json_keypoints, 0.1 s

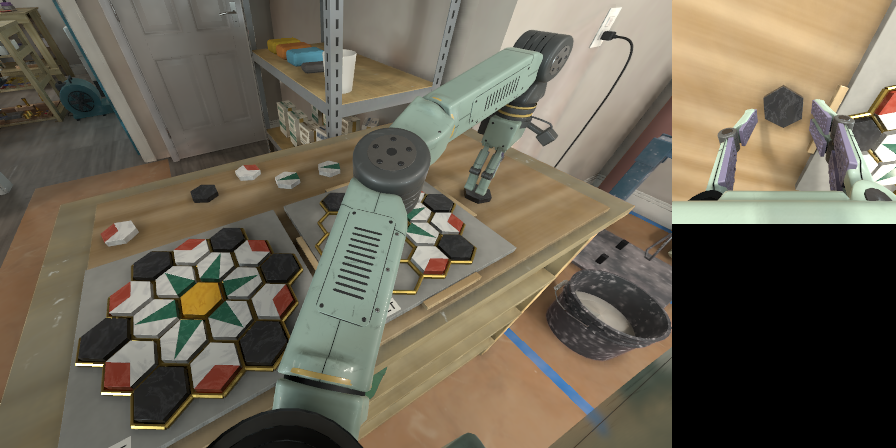R 552 -578 64, 0 -1 -100, -33 95 -1, 68. Base. Head -26 43. Camera 230 -36 418, 65 -32 -69, -44 -90 0
{"arm": {"points": [552.4, -577.3, 183.9, 566.8, -619.6, 64.2, 538.1, -536.5, 63.6]}, "base": [0.0, 0.0, 0.000], "head": [-0.458, 0.758]}

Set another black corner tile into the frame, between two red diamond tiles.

{"arm": {"points": [553.3, -577.8, 166.9, 567.7, -620.1, 47.2, 539.0, -537.0, 46.6]}, "base": [0.0, 0.1, 0.000], "head": [-0.455, 0.757]}
